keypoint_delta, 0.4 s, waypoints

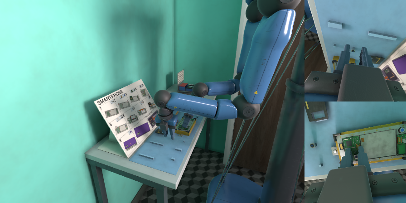R 163 484 865, -29 95 14, 44 0 90, 16. L 60 464 736, 14 95 28, -90 0 44, 25. Base. Camera 1309, -2 36 93, 100 5 0

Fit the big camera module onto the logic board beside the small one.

R479479547502502468498502504 L501500501 B500500500
